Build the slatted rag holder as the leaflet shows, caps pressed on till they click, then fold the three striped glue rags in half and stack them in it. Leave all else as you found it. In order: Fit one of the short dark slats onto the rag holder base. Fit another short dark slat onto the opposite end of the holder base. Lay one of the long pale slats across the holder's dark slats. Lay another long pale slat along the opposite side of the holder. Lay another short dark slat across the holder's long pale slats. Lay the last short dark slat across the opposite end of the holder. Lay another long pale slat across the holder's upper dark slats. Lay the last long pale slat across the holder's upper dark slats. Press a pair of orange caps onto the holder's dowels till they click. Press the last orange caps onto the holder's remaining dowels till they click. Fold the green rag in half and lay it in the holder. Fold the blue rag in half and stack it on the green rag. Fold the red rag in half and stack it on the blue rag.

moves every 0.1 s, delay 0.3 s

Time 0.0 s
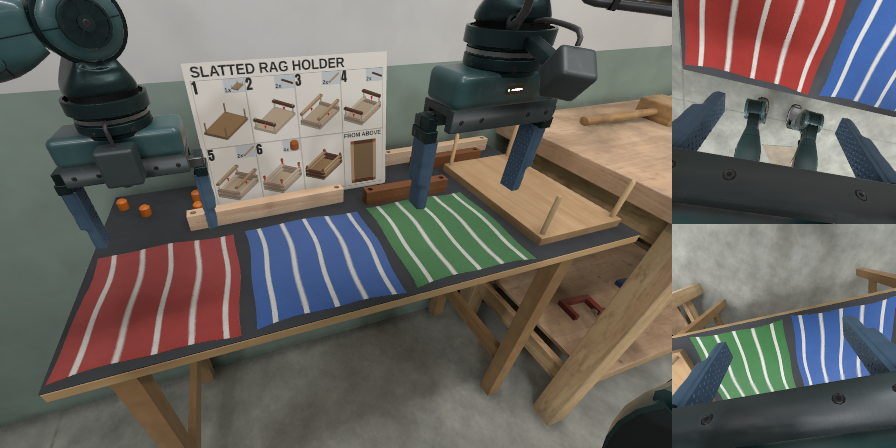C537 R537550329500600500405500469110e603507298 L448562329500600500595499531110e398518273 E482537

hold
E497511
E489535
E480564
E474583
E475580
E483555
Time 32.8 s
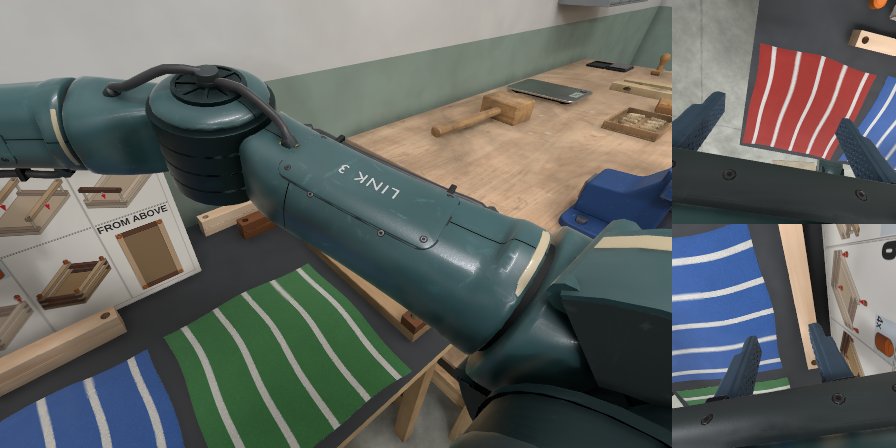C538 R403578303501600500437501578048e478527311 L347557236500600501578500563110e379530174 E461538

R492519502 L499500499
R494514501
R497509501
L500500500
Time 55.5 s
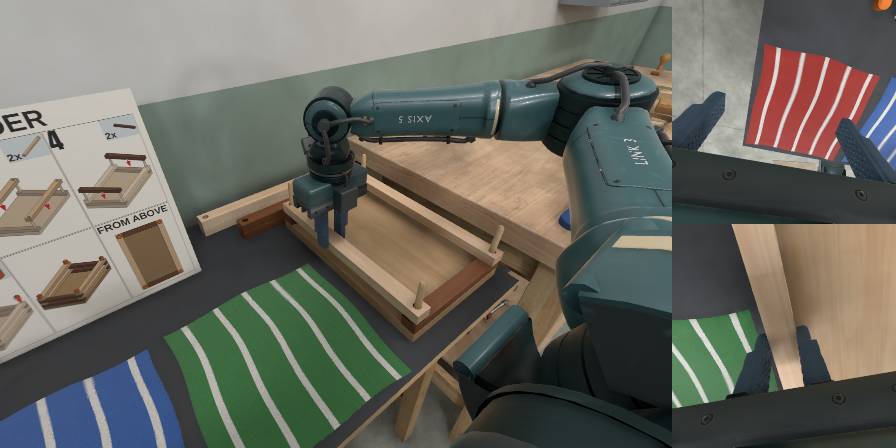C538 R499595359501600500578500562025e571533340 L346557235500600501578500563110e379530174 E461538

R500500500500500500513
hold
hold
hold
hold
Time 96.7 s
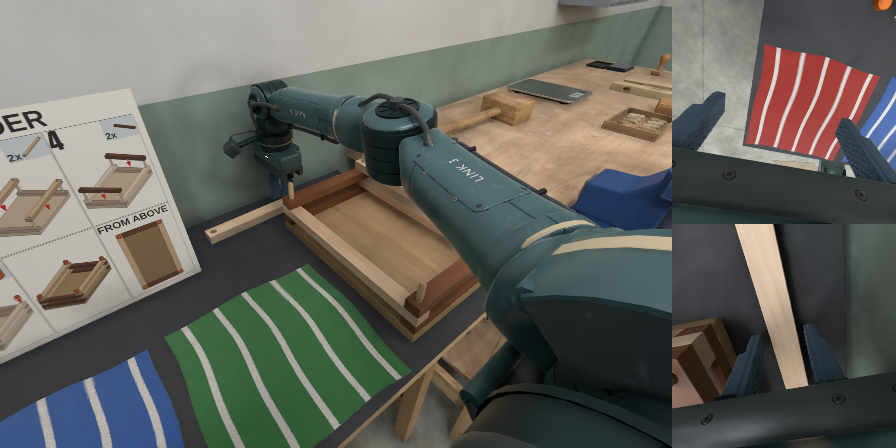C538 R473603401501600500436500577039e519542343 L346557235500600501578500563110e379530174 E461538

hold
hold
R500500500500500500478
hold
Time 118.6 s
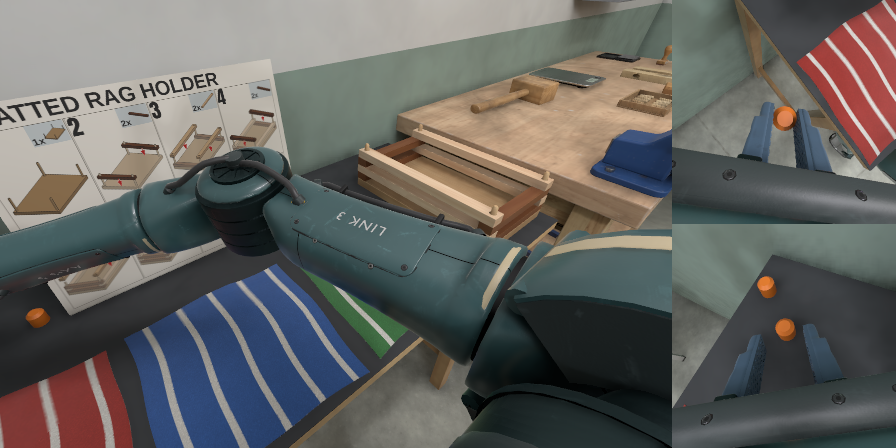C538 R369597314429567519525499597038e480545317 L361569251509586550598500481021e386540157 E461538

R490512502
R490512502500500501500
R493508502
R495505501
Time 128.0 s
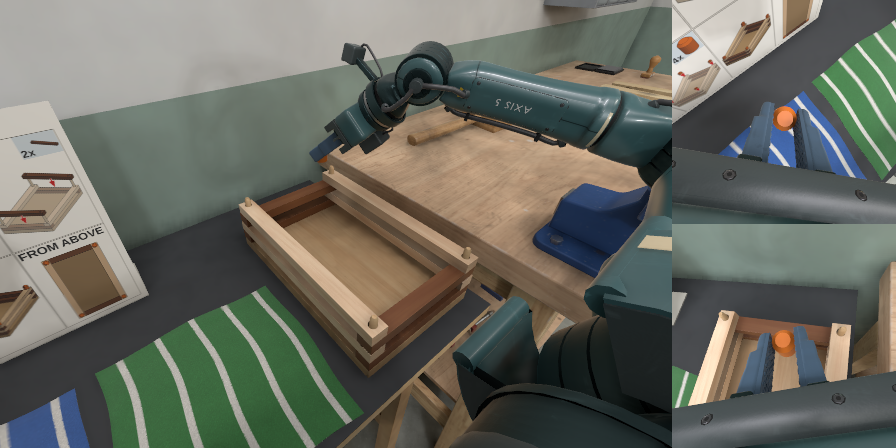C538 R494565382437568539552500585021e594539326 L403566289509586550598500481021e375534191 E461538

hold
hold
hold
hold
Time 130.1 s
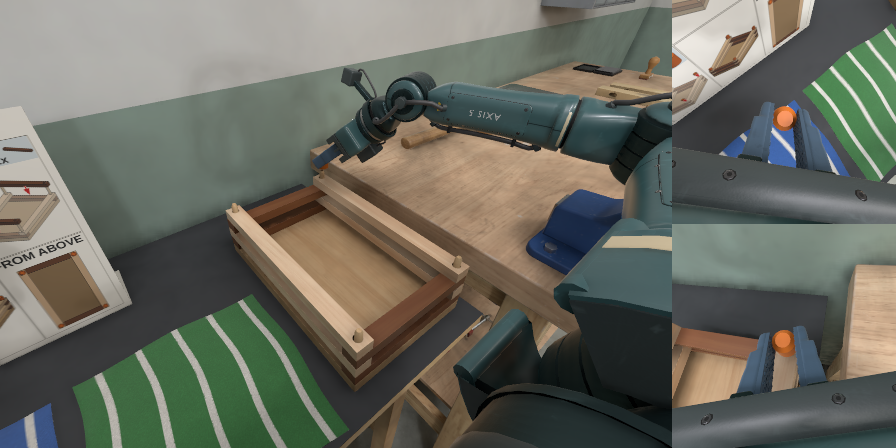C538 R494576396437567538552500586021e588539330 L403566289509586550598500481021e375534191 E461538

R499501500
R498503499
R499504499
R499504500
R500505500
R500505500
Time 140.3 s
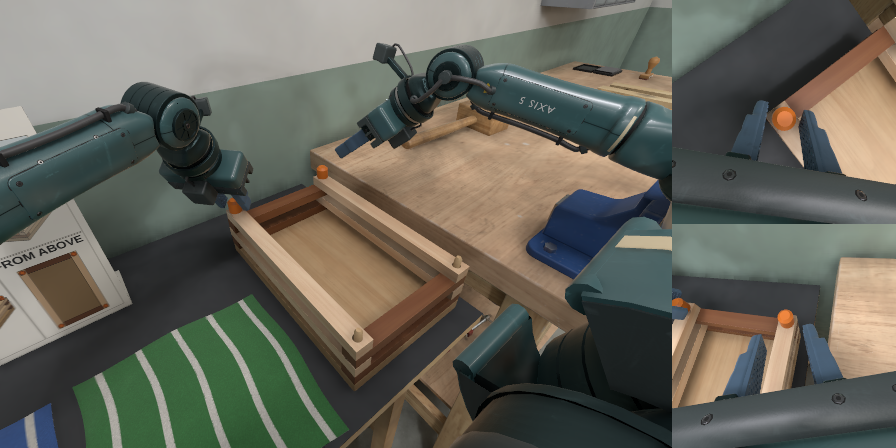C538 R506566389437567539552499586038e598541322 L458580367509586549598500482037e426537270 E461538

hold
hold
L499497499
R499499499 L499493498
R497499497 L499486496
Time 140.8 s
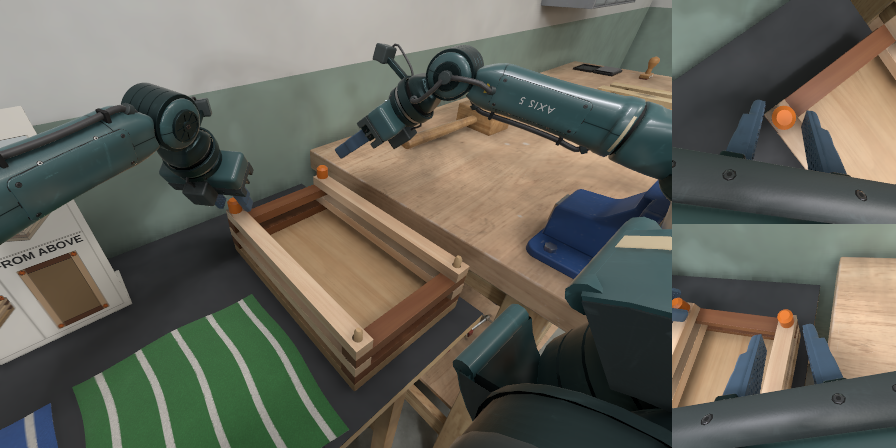C538 R506566389437567539552499586038e598541322 L458581367509587549598500482038e426537270 E461538

R496499496 L498481493
R494499495 L495479487
R493499493500501500500 L491482480500498500500e477484488
R491499490500502500500 L485487471500497500500
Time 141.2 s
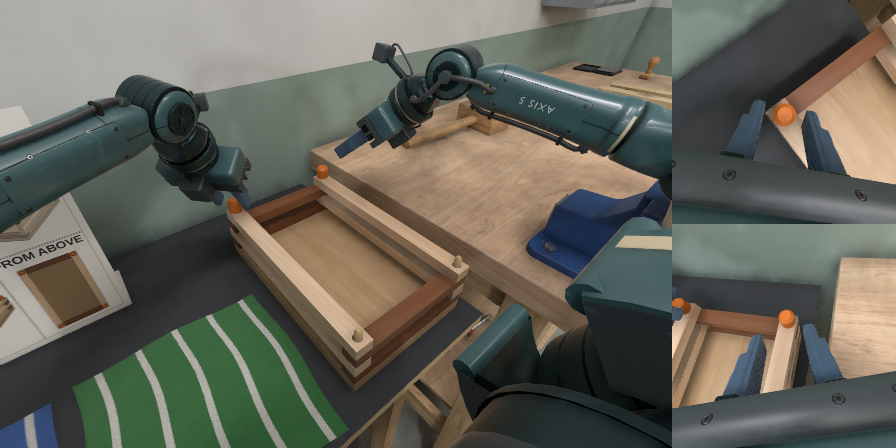C538 R505566388437567539552499585038e598541322 L457578366509587549598500482038e425535269 E461538

R490499487500503500500 L481493463500497500500
R490499487500503500500 L478496459500496500500
R490499487500503500500 L477496458500495500500
R489499486500503500500 L477496458499495499500e467491467
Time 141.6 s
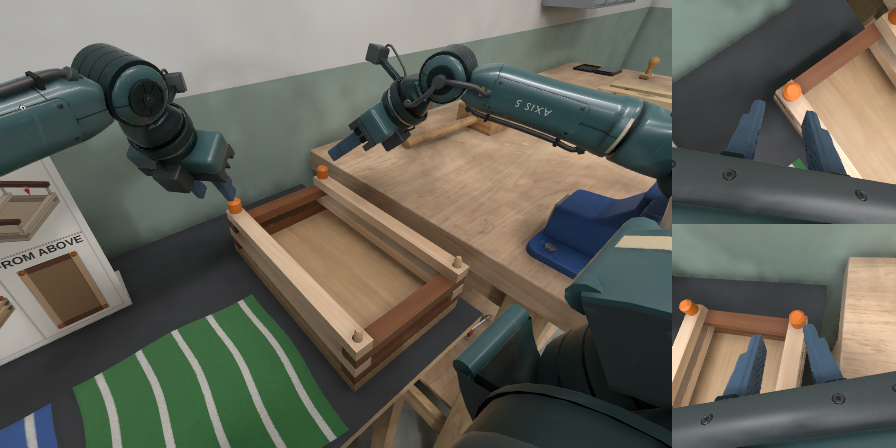C538 R502566385438567540553499585038e597541322 L453570357508586550599500484038e414529263 E461538

R488500485500504500500 L476496458499495499500
R486500484500504500500 L473498459499495500500
R483501483500505500500 L470499461500494500500
R480502481499506499500e486491511 L466500464500492500500
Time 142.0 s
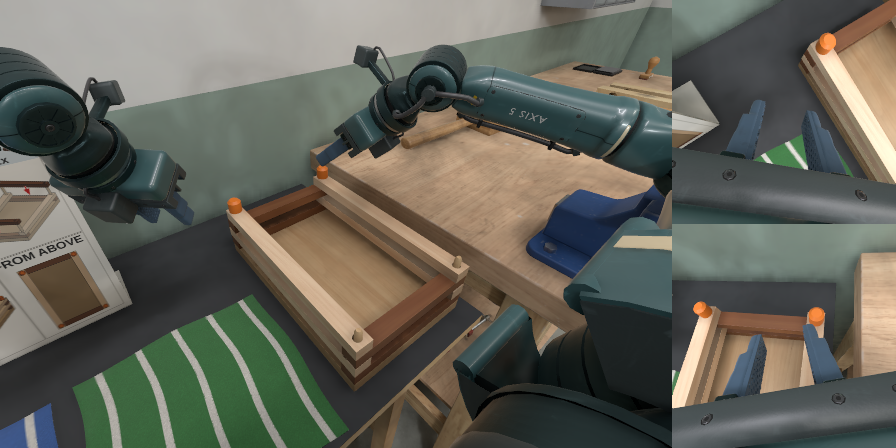C538 R497565379440567543557499582038e597540323 L443568339505586551600500491038e398526249 E461538

R477502479499507499500 L463502466499492500500
R475501478500508500500 L461504469499492500500
R474503477500509500500 L459504471499491500500e485503462
R473502477500509500500 L459504472499490500500e488502463
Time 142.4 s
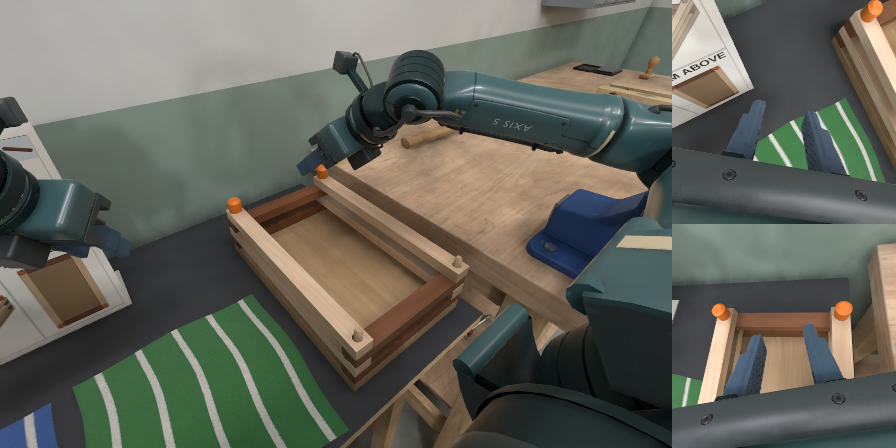C538 R490565372443567547564499577038e592538327 L430567321500586551600500501038e386525233 E461538

R473503477500509500500 L459504472500490500500e489505461
R473503477500509500500 L459505472500491500500e492506463
R473503477499509500500 L459505472499491500500
R473502477500508500500e452486513 L459504472499491500500
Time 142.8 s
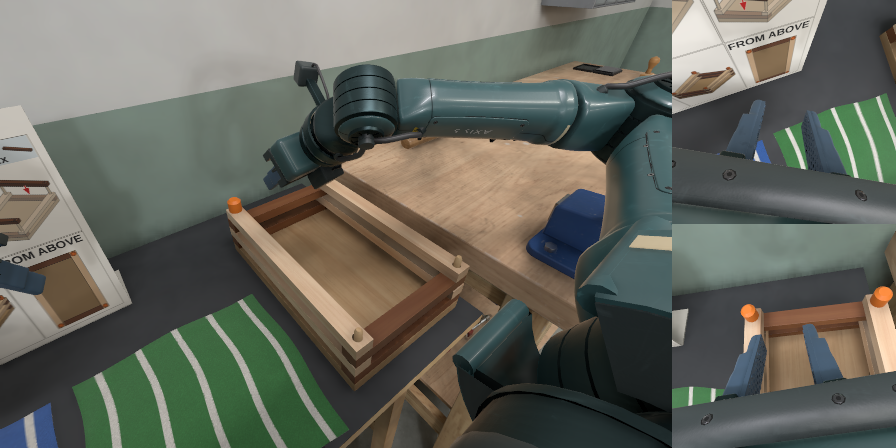C538 R478566362450567555573499568038e580533335 L412568308493586550599500515038e378527216 E461538

R473502477500508500500e449485509 L459504472500490500500
R473502477500509500500e448487506 L460504472500490500500
R474503477500509500500e447490502 L461504472500491500500
R477502479500508500500 L464503475500492500500
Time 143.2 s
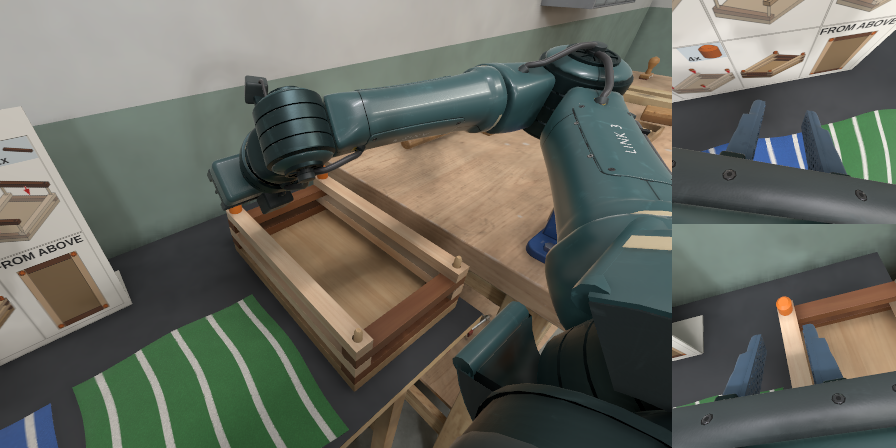C538 R466567352458567561582499558038e560527343 L394570296486586549596499529038e375530199 E461538

R480501481500506500500 L468503478500493500500
R484502485500505500500 L474502483499494500500
R487502490500504500500 L481502487499495500500
R491501493500503500500 L487501491500497501500
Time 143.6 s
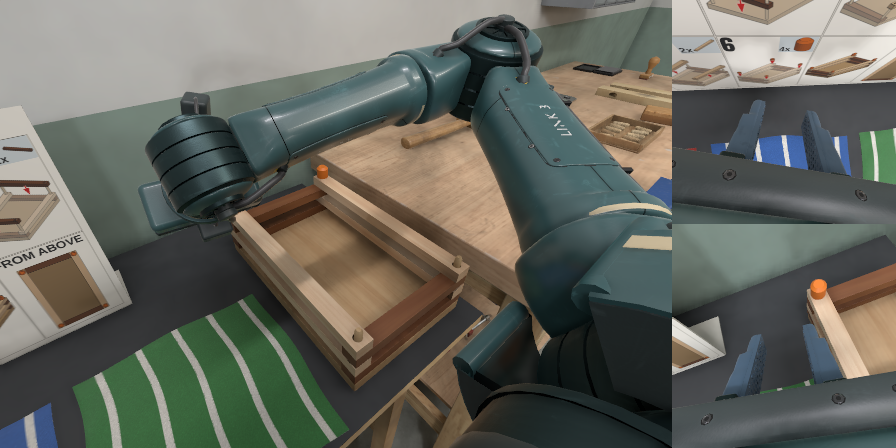C538 R455567342466567566588499547038e537522344 L377572284480586547591499542038e376533184 E461538

R495500495 L492501495500498501500
L497500498500499500500
hold
hold
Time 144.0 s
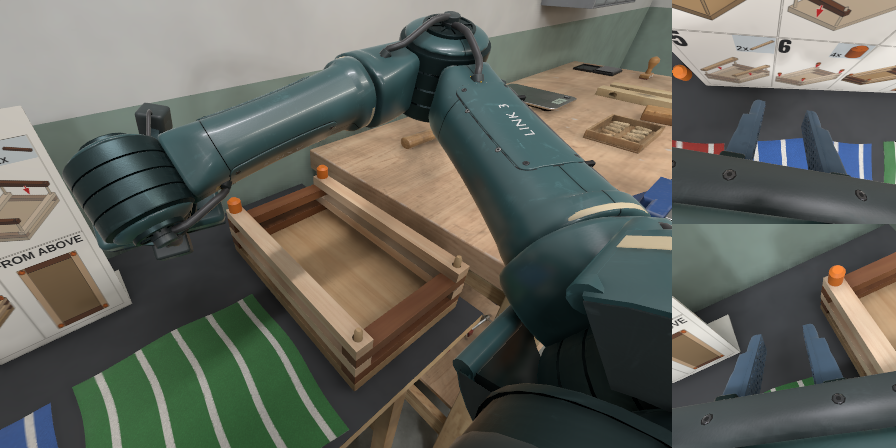C538 R449568337470567568591499541038e525522342 L368573277476586545588499548038e377535178 E461538

L500500500
B500502500
B499505500
B499509500
B499513500
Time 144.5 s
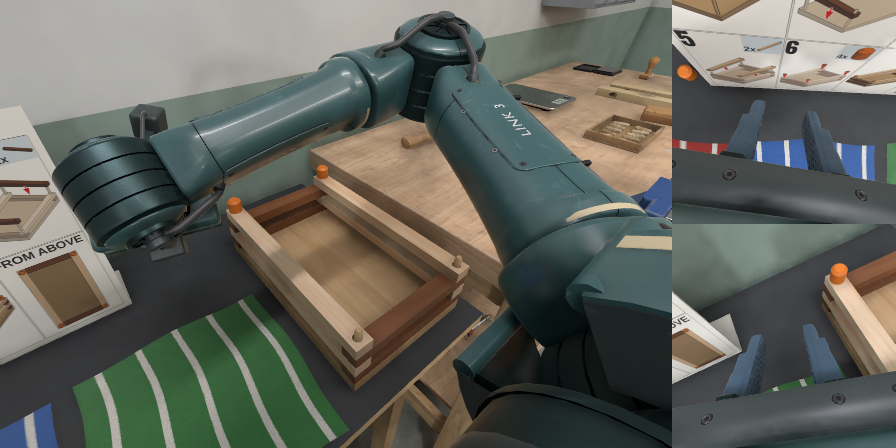C538 R448568336470567568591499540038e525522342 L367573277476586545587499549038e377535178 E461538

B498517500
B498520500
B498522500
B497525500
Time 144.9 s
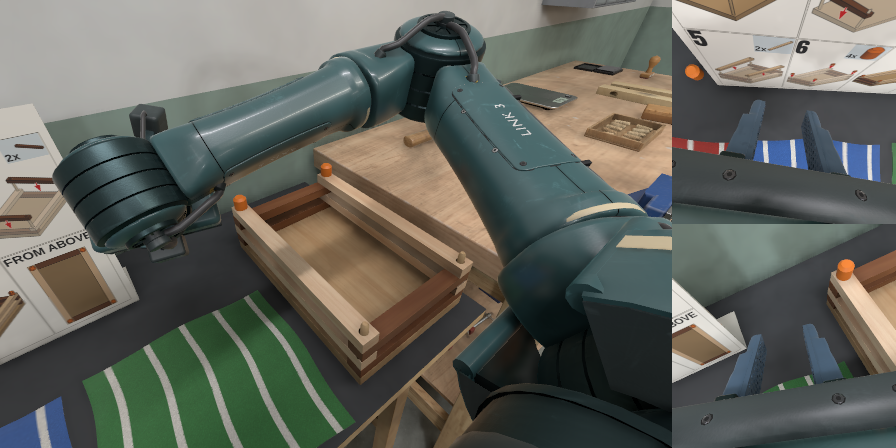C538 R448568336470567568591499541038e524522342 L367573277476586544587499549038e377535178 E461538

B497529500
B497531500
B497533499
B496534499
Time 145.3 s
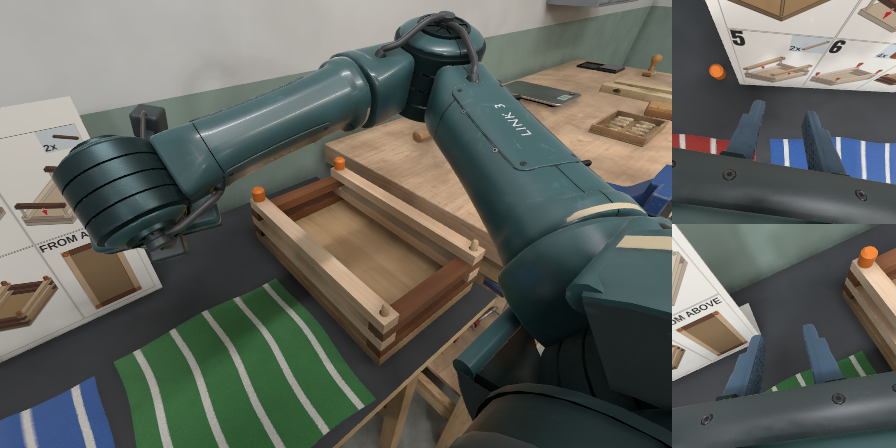C538 R448568336470567568591499541038e525522341 L367573277476586544587499549038e377535178 E461538

B496535500
B496536500
B496537500
B496538500
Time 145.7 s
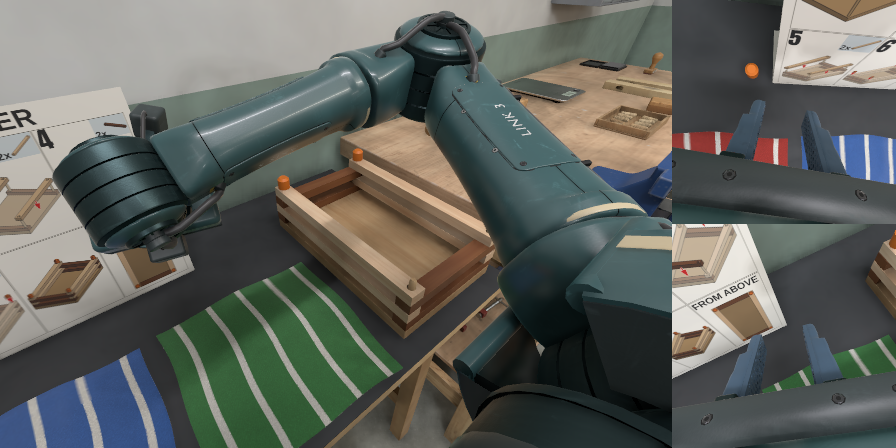C538 R448568336470567568591499541038e525522342 L367573277476586544587499549038e377535178 E461538

B496538500
B496537500
B497536500
B497535500
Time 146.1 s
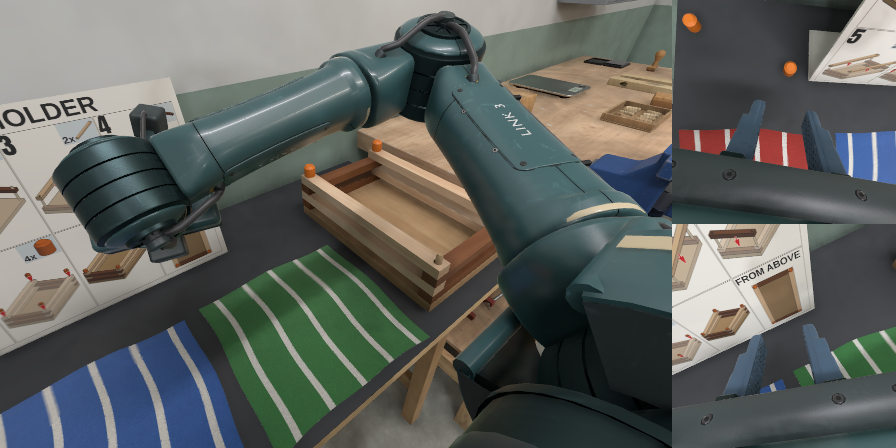C538 R448568336470567568591499541038e525522342 L367573277476586545587499549038e377535178 E461538

B496534500
B496532500
B497530499
B497527499
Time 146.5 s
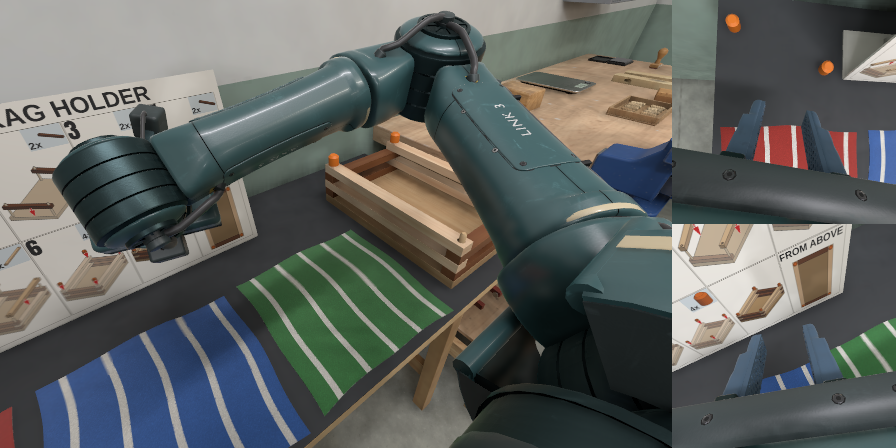C538 R448568336470567568591499541038e525522342 L367573277476586545587499549038e377535178 E461538

B498525500
B498521500
B498518500
B498515500
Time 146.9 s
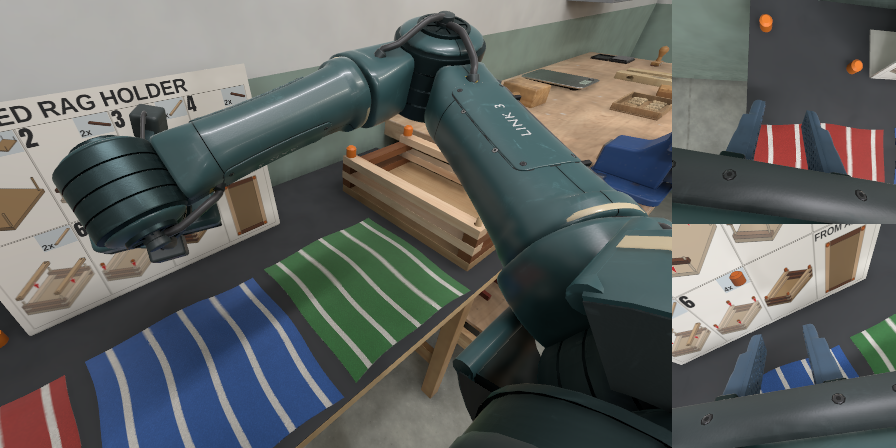C538 R448568336470567568591499541038e525522342 L367573277476586545587499549038e377535178 E461538

R500500500 B499512500
B499508500
hold
hold
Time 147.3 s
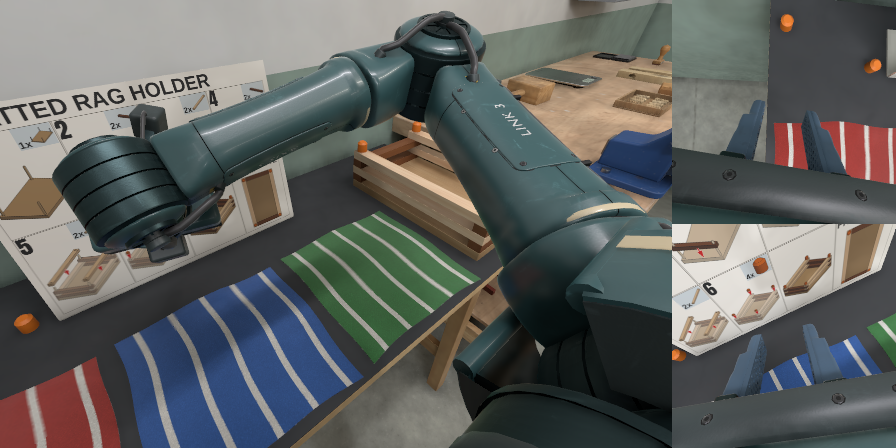C538 R448568336470567568591499541038e525522342 L367573277476586545587499549038e377535178 E461538

hold
hold
hold
L499501502
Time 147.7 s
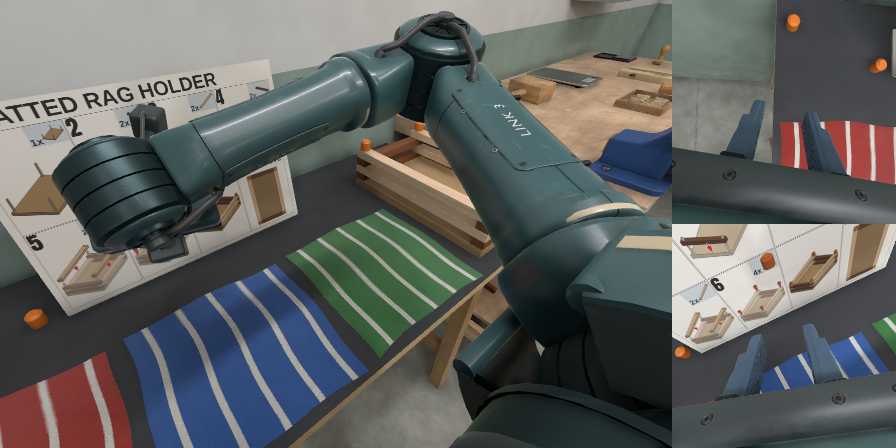C538 R448568336470567568591499541038e524522342 L367573277476586545587499549038e377535178 E461538

L497502506
L493505511
L491507515
L488509521
L484511527
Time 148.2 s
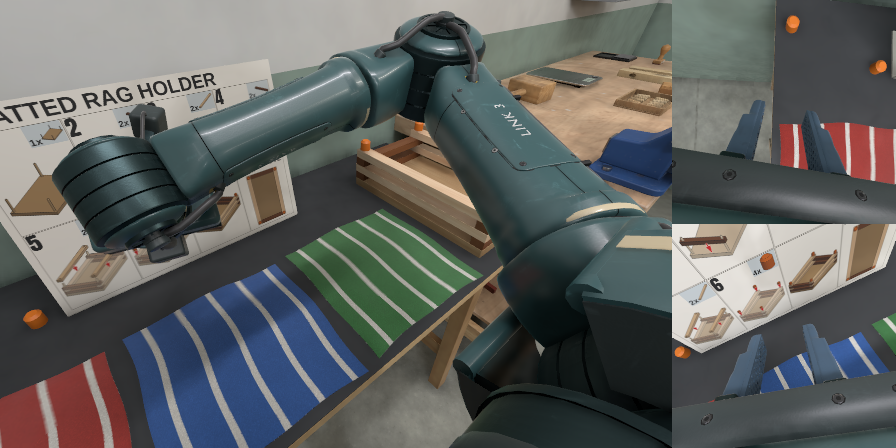C538 R448568336470567568591499541038e525522342 L366573278476586545587499549038e377535179 E461538

L481513532
L480515534
L481516533e499503535
L483518530e501502531
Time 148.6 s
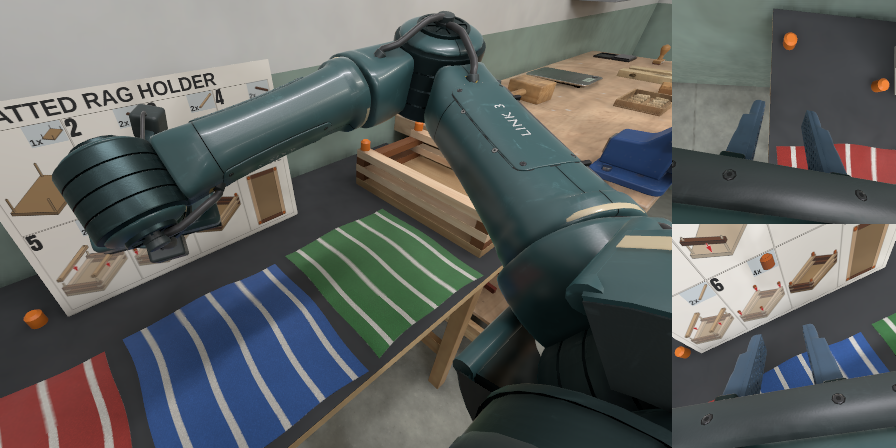C538 R448568336470567568591499541038e525522342 L361577288476586544587499549038e375536188 E461538

L486520523
L489522518
L492520514
L494518510
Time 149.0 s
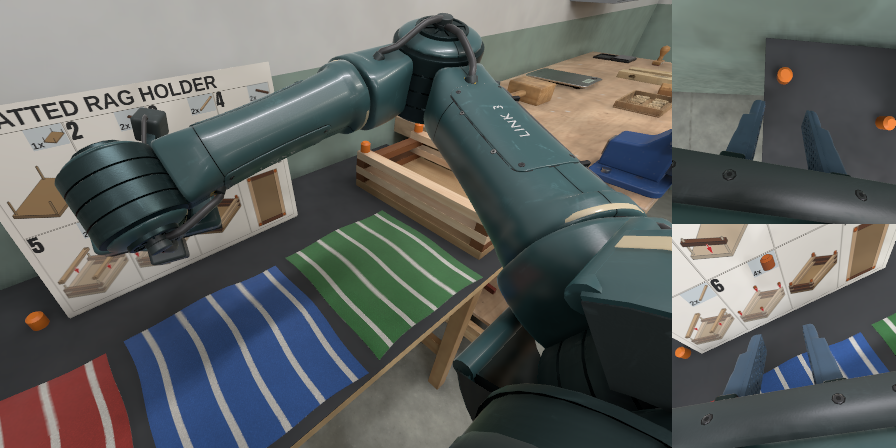C538 R448569336470567568591499541038e524522342 L352585302476586544587499549038e375538203 E461538

L496513506
L498508504
hold
hold
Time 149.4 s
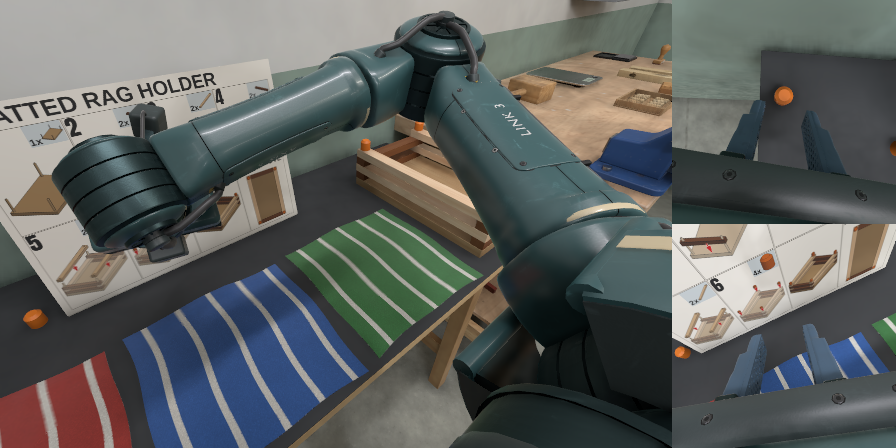C538 R448568336470567568591499541038e525522342 L348593308476586544587499549038e376542210 E461538

hold
L499502501
L498505503
L497509505
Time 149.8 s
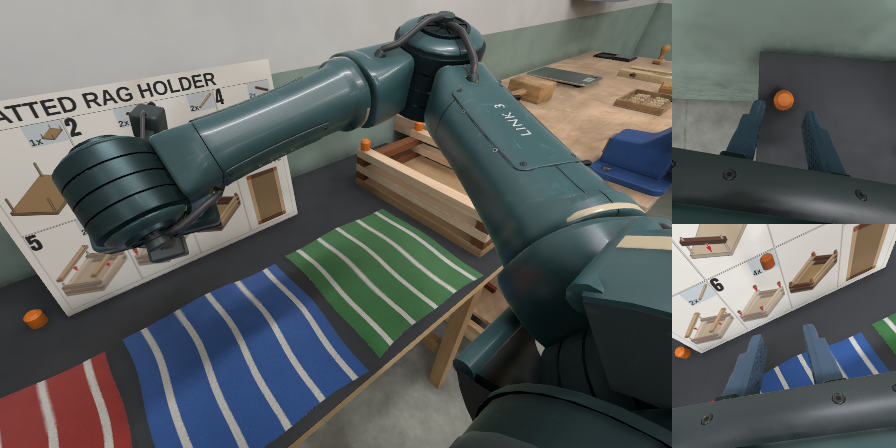C538 R448568336470567568591499541038e525522342 L348596309476586544587499549038e376543211 E461538

L497512506
L497514506
L496513506
L497509505
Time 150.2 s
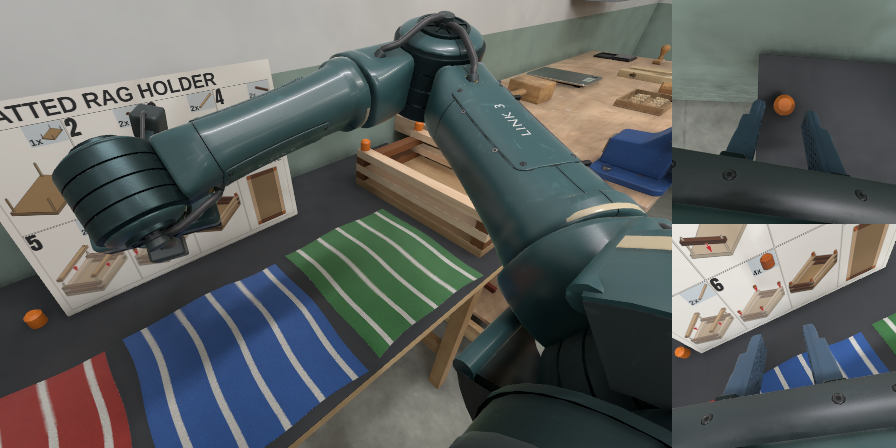C538 R448568336470567568591499541038e525522342 L347598311476586545587499549038e376544213 E461538

L498507503
hold
hold
hold
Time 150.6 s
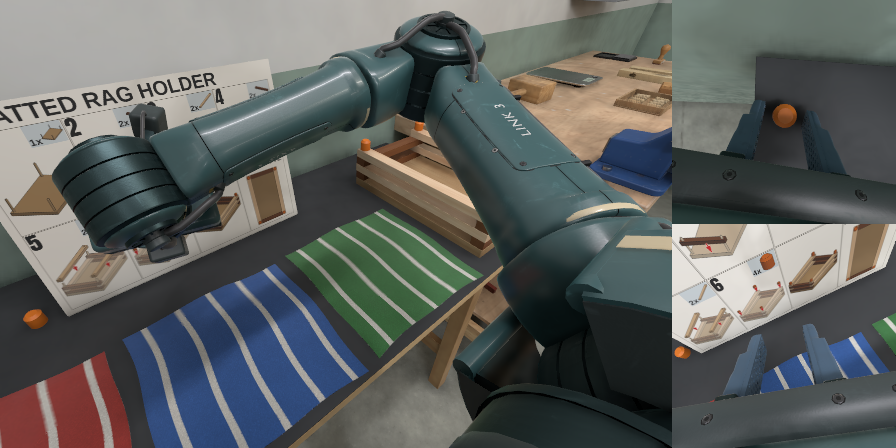C538 R448568336470567568591499541038e525522342 L346603313476586544587499549038e377547216 E461538

hold
L500500500500499500475
hold
hold
hold
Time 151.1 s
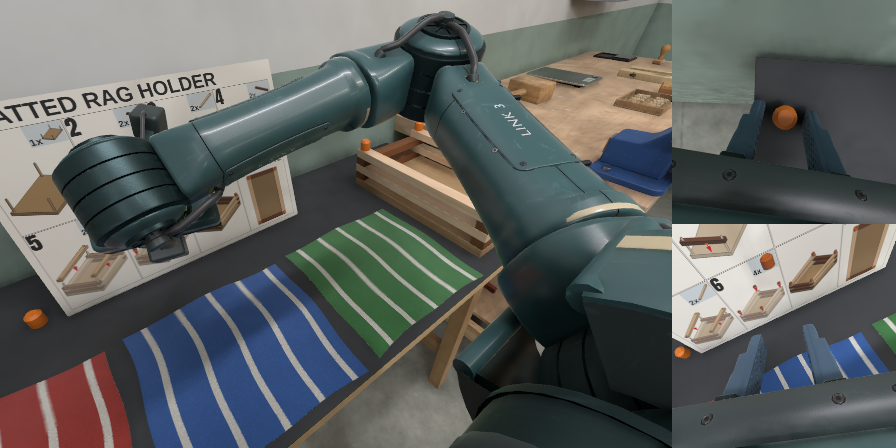C538 R448568336470567568591499541038e525522342 L345604313476586545587499549038e377547217 E461538

hold
hold
hold
L500500500500500500490
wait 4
L500497500
L501493499
R499500499 L502487497
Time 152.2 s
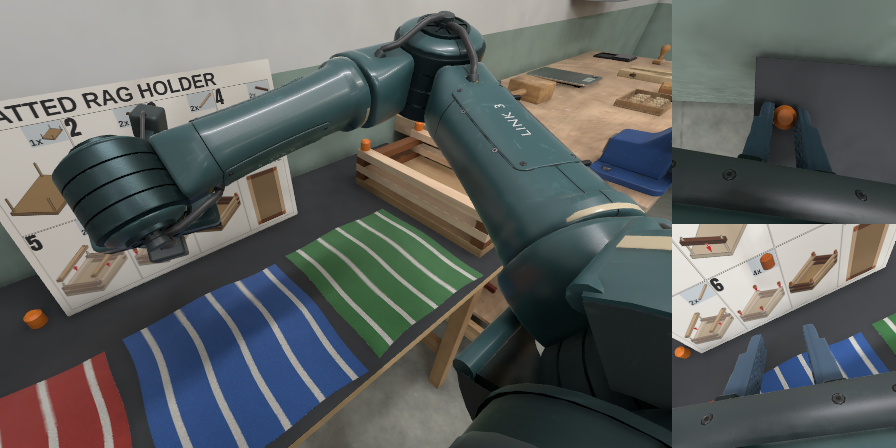C538 R448568336470567568591499541038e525522342 L345604313475586544587499550021e377547217 E461538

R497500498 L502482495
R493502496 L503478490500502500500
R488504493 L504475485500504500500
R477507489 L504478477500507500500e496489474
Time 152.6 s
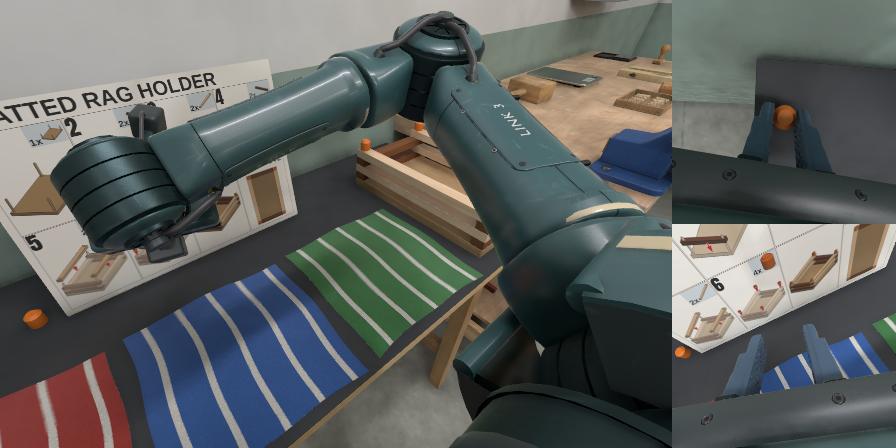C538 R448568336470567568591499541038e524522342 L346600313475586544587499549021e377546216 E461538

R467511485 L504483469500510499500e496491465
R462514482 L503486464500512499500e497495463
R459514481 L504485462500514500500
R459514481 L505484462500514500500
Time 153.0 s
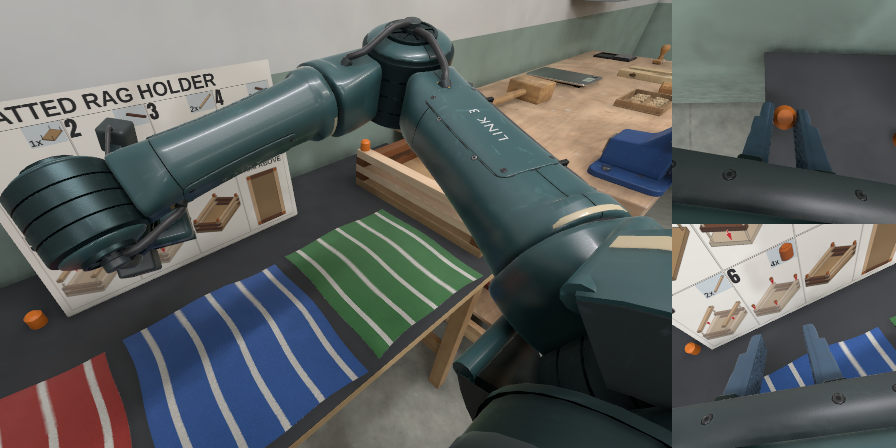C538 R440571333470567568591499540038e517523340 L348590304479586546591500542021e375542207 E461538

R460514481 L504484462499514499500
R459514480 L504484462499514499500
R459514480 L504484462500514500500
R460514482 L505484462500514500500
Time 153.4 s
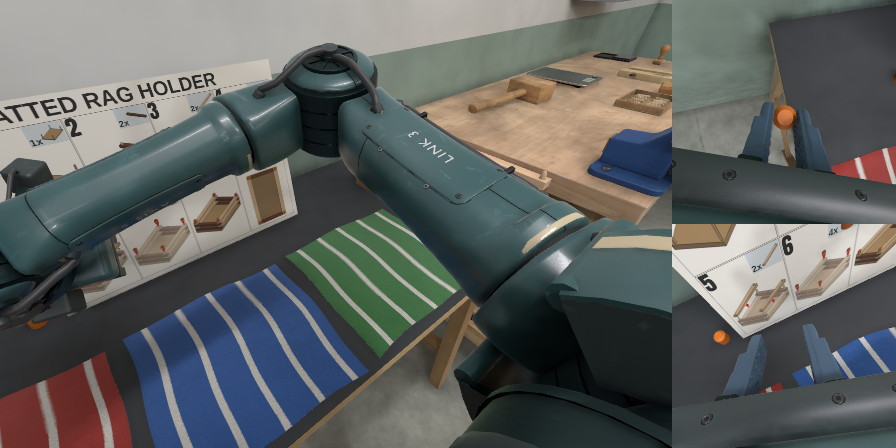C538 R422577324471567569592499540038e499527332 L350583288488586550597500523021e375540189 E461538

R463514485 L505485463500514500500
R470514492 L504487467500513500500
R478514499 L503489473499512499500
R485514505 L503490478499512499500
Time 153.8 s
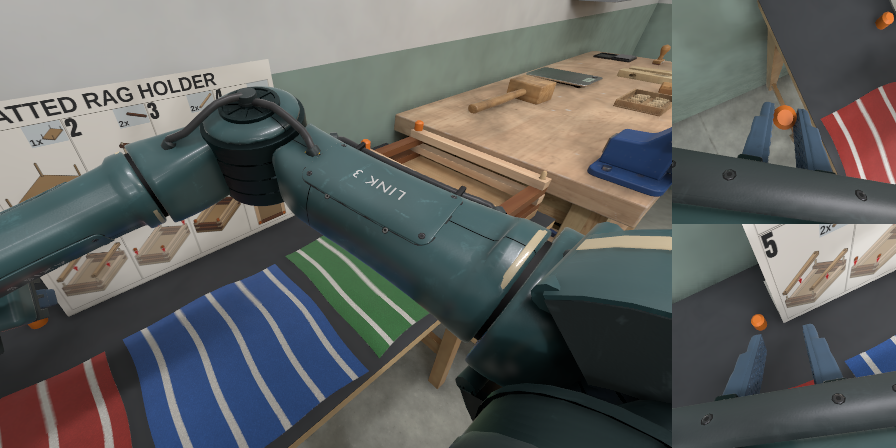C538 R404583316471567569592498540038e483533319 L352576270499586551600500502021e378540174 E461538

R488515509 L503491480500511500500
R491514511 L503492481500510500500
R493514511 L503492482500510500500
R495512511 L503493485500510500500
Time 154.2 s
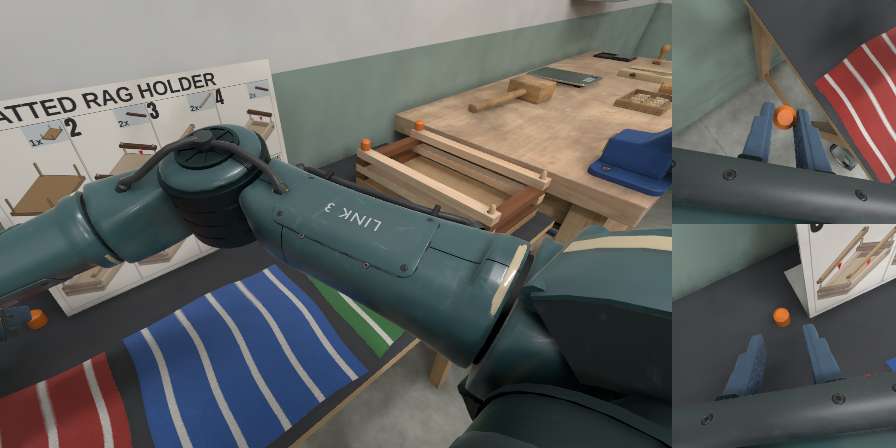C538 R395590317471567569592498540038e477538311 L353571259509586550599500483021e381540166 E461538

R496510509 L502495488500508500500
R497507507 L501496492499505500500
R499504504 L501498495499503500500
L501499498
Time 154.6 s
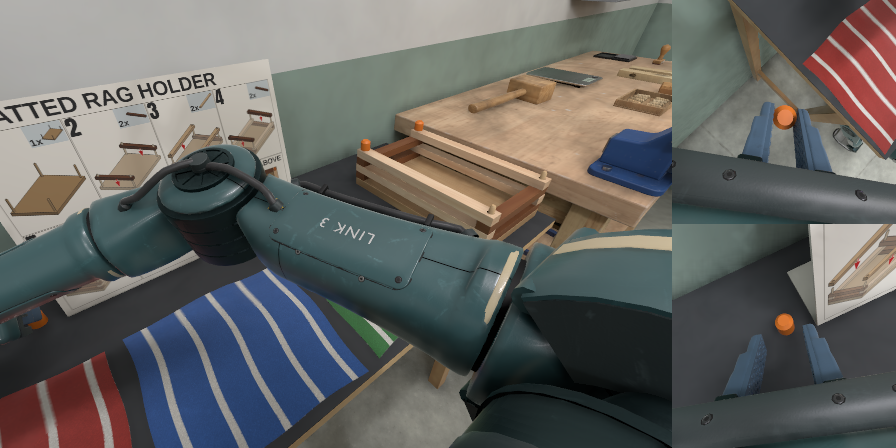C538 R392595321471567569591498541038e476542310 L354567251516586549595500468021e383540162 E461538

R500501500
hold
hold
R499501502500500500496
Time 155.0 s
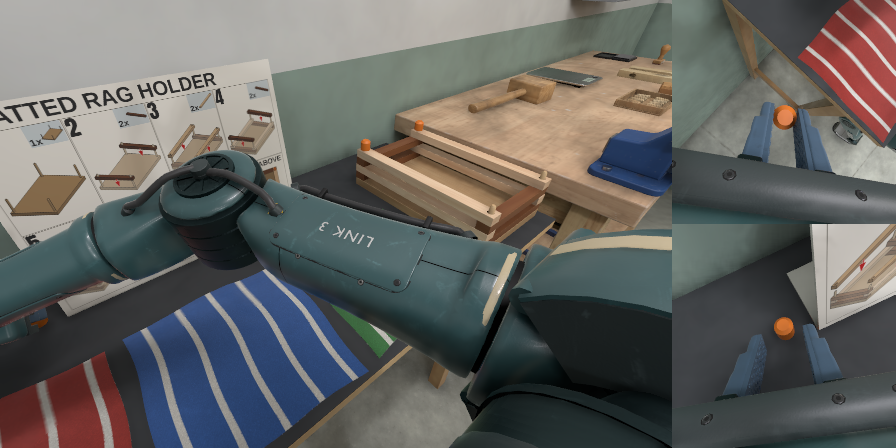C538 R391597323471566569591498541038e476543310 L355567249518586547594500465021e383540162 E461538

R498503504
R497507506
R496509508
R495510509500500501500
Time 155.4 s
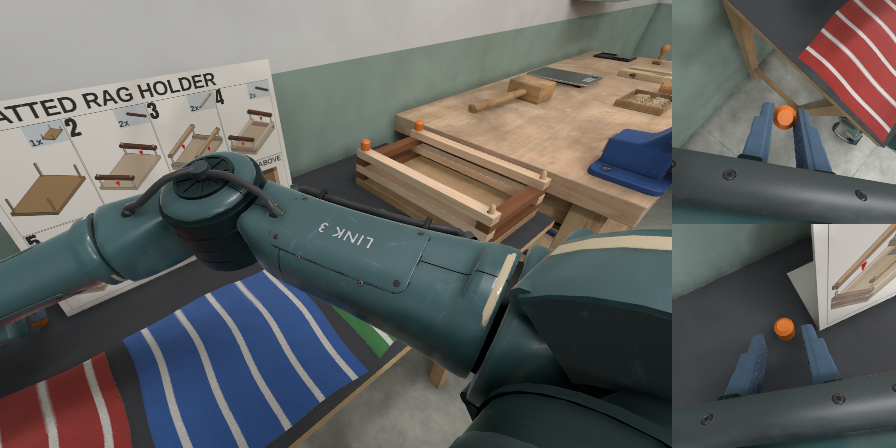C538 R391598323471566569591499541034e476544310 L355567249518586547594500465021e383540162 E461538

R495510509
R496508507
R498505505
hold
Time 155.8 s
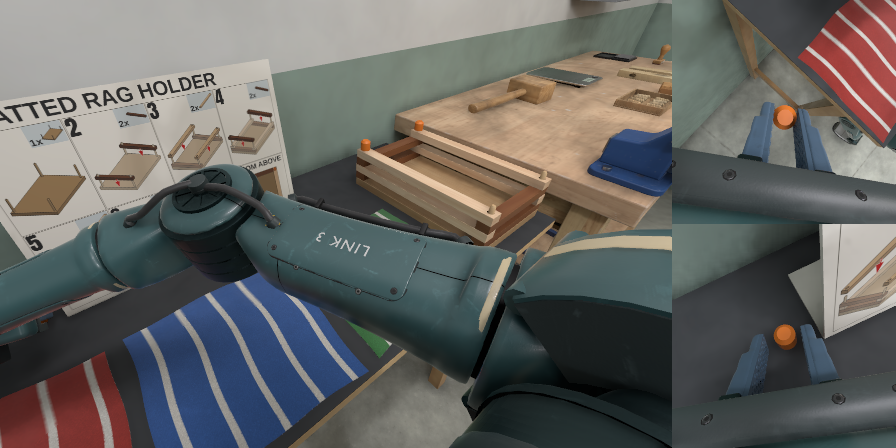C538 R389602327470566569591499540034e475546309 L355567249518586547594500465021e383540162 E461538

hold
hold
R500500500499499500479
hold
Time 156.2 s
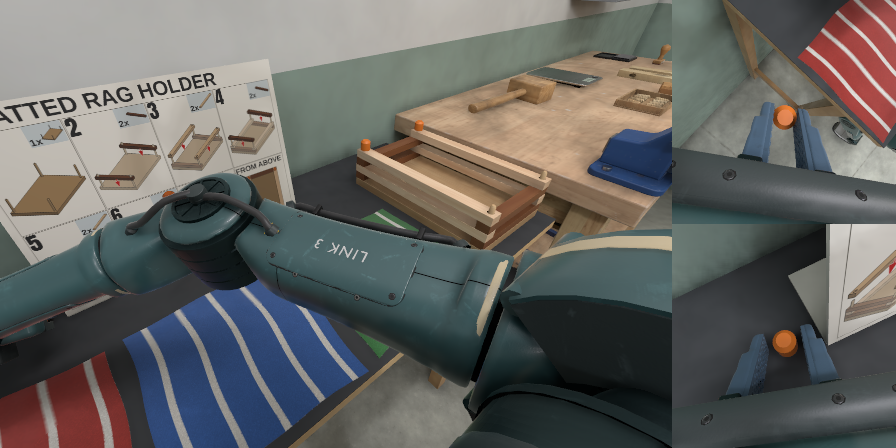C538 R389604329470566569591499541034e475548308 L355567249518586547594500465021e383540162 E461538

R500500500500500500500
hold
hold
hold
R500497498
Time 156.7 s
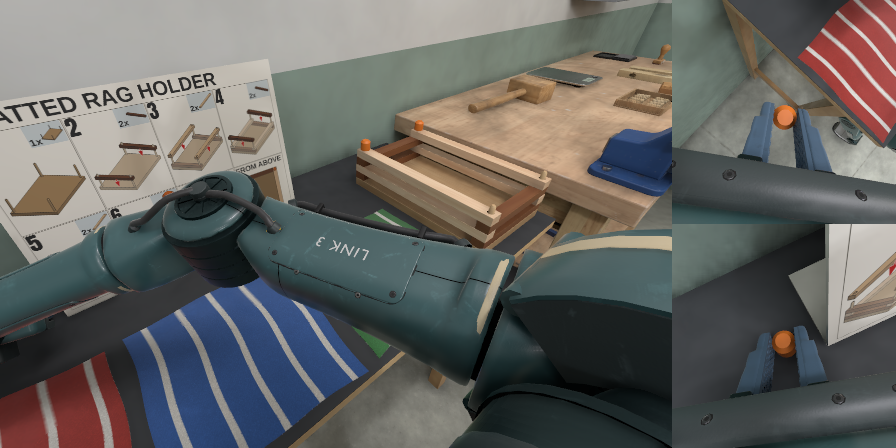C538 R388604329470567568591499541021e475548309 L355567249518586547594500465021e383540162 E461538

R501493496
R503487493
R505481491
R509476489
R513473489 L501500501
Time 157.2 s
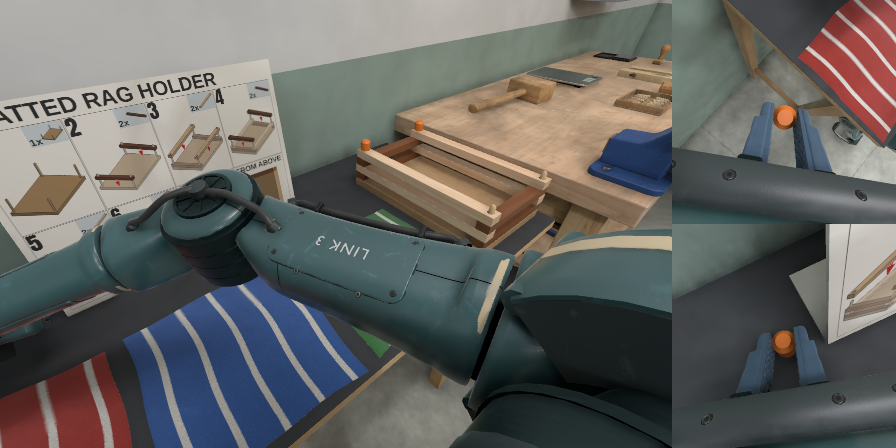C538 R389603328470567568591499541021e475547309 L355567249518586547594500465021e383540162 E461538

R520469490 L502500502
R526466490e515474517 L503500503
R532465492e519472519 L505500503
R535466496500499499500e523474521 L507500504500501500500
